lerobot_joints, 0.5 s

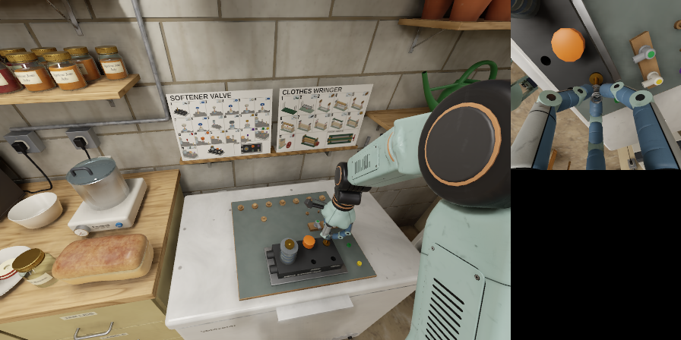R joints 14 17 117 3 39 43, 398 -105 119, 0 0 -100, 50 -86 0, 11, tips 0 -13 146, 12 7 147, -12 7 147. Torso joints 291. Base. Camera 56 197 704, 77 -12 -63, -15 -99 0
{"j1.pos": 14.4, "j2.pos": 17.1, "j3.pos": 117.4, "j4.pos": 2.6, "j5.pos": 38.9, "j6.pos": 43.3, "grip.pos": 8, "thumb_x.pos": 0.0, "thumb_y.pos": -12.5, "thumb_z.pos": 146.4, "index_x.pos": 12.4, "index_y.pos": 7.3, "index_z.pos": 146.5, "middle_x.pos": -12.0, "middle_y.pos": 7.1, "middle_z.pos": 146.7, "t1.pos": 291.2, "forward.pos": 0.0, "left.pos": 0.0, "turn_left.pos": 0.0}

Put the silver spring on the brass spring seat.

{"j1.pos": 14.3, "j2.pos": 20.4, "j3.pos": 118.2, "j4.pos": 2.8, "j5.pos": 34.9, "j6.pos": 43.2, "grip.pos": 0, "thumb_x.pos": 0.0, "thumb_y.pos": -7.8, "thumb_z.pos": 144.1, "index_x.pos": 6.1, "index_y.pos": 3.5, "index_z.pos": 143.1, "middle_x.pos": -5.4, "middle_y.pos": 3.3, "middle_z.pos": 143.1, "t1.pos": 291.2, "forward.pos": -0.1, "left.pos": 0.0, "turn_left.pos": 0.0}
